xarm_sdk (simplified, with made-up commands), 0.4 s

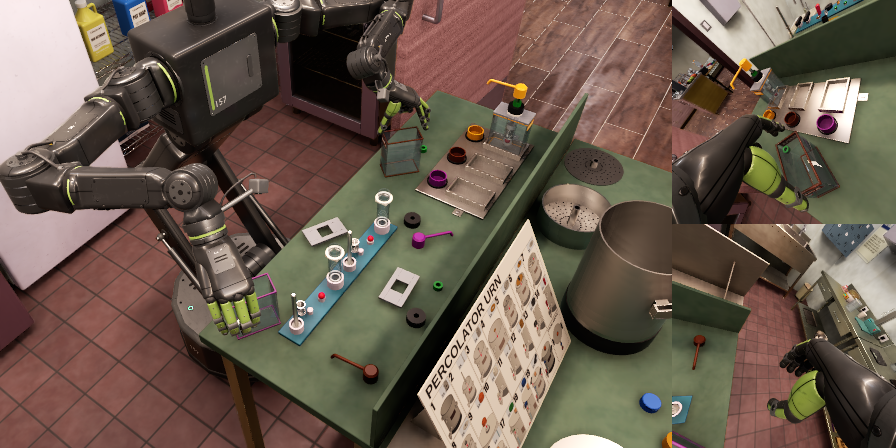R 541 -397 264, 1 0 -100, 93 -37 1, 50, tips 15 14 124, 21 79 125, 4 80 125, -12 80 122, -27 82 109. L 366 310 140, 0 1 -100, -60 -80 -1, 96, tips 15 12 123, 24 -106 124, 6 -106 125, -10 -40 66, -21 -39 60. Base. Camera 1033 -721 1066, -45 52 -73, 76 65 -1
right.set_servo_cartesian([540.8, -396.9, 264.3, 179.6, -0.1, 68.5])
right.set_gripper_position(446)
right.move_thumb(15.0, 14.2, 124.1)
right.move_index(21.0, 79.4, 125.2)
right.move_middle(4.1, 79.7, 125.4)
right.move_ring(-12.4, 79.9, 121.8)
right.move_little(-27.2, 81.7, 109.1)
left.set_servo_cartesian([366.0, 309.9, 140.2, -179.5, 0.2, -36.5])
left.set_gripper_position(850)
left.move_thumb(14.9, 12.1, 123.0)
left.move_index(24.0, -105.7, 124.3)
left.move_middle(6.2, -106.4, 125.1)
left.move_ring(-9.8, -40.1, 65.6)
left.move_little(-21.5, -39.2, 59.7)
base.move(0.0, 0.0, 0.0)

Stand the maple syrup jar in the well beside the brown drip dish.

right.set_servo_cartesian([540.8, -396.8, 264.3, 179.7, -0.1, 68.5])
right.set_gripper_position(448)
right.move_thumb(15.1, 14.8, 124.5)
right.move_index(20.9, 79.7, 125.2)
right.move_middle(4.0, 79.5, 125.4)
right.move_ring(-12.5, 80.6, 121.7)
right.move_little(-27.1, 81.8, 109.1)
left.set_servo_cartesian([366.3, 310.5, 126.0, -179.5, 0.2, -36.5])
left.move_thumb(15.0, 12.1, 123.1)
left.move_index(24.0, -105.9, 124.4)
left.move_middle(6.1, -105.8, 125.5)
left.move_ring(-9.8, -40.2, 65.2)
left.move_little(-20.8, -39.0, 59.4)
base.move(0.0, -0.2, 0.0)
